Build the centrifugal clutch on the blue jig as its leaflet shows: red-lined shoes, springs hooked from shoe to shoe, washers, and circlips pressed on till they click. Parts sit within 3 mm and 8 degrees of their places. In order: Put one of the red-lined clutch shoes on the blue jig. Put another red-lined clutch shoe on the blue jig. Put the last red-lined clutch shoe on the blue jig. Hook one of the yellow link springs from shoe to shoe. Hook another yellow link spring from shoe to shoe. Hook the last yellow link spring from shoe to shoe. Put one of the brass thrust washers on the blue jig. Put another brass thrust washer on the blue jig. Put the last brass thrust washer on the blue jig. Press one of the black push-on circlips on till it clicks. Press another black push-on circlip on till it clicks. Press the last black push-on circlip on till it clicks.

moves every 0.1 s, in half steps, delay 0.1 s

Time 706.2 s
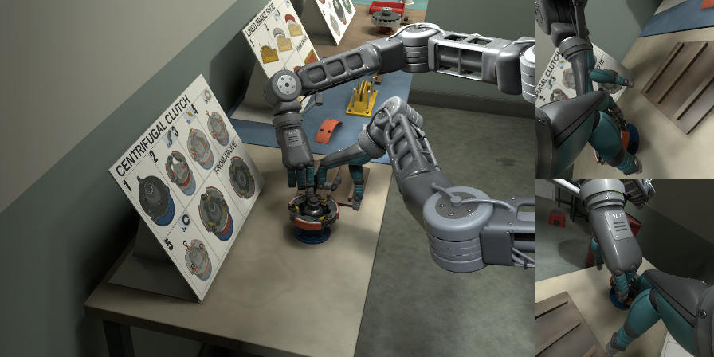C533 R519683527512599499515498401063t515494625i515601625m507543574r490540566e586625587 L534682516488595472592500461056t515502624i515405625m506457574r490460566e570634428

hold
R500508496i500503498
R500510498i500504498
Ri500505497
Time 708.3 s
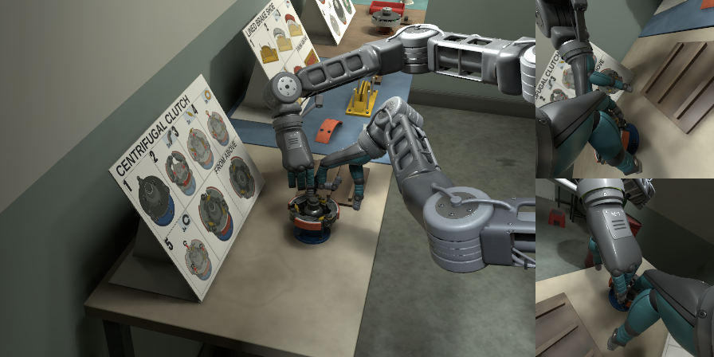C533 R519684525512599499516497401054t515501626i515595627m507544565r490542558e586625587 L534682516488595472592500461056t515502624i515405625m506457574r490460566e570634428

Li496505500
hold
Li496506500
hold
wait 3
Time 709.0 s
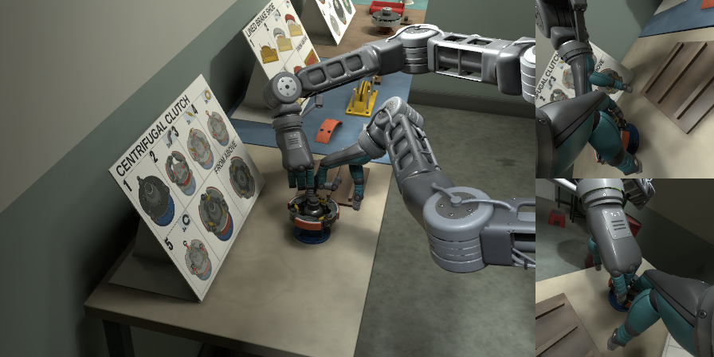C533 R519684525512599499516497401053t515501626i515594627m507544564r489542558e585625587 L534682516488595472592500461056t515502624i515405625m506457574r490460566e570634428

Li495506500
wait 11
Li495506501
hold
hold
hold
Li495506500
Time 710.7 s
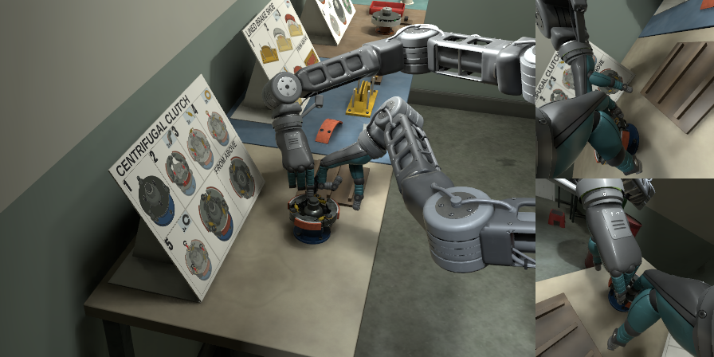C533 R519684525512599499516497401053t515501626i515594627m507544564r489542558e585625587 L534682516488595472592500461056t515502624i515405626m506457574r490460566e570634428

hold
hold
Li495506499
hold
hold
